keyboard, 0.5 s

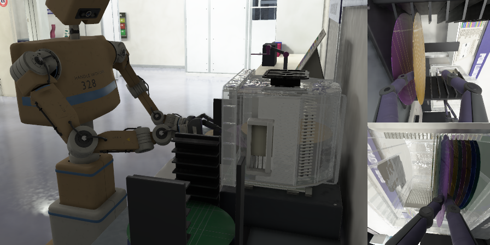R 152 389 1214, 100 -8 4, 8 100 0, 0, tips 0 26 142, 0 37 158. L 126 547 1723, 86 0 -51, 0 -100 0, 53, tips 0 35 146, 0 -34 146. Base. Camera 1455, -1 29 96, 100 2 0

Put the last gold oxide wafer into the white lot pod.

R> d2 L> d1 z2 index 0 -1 1
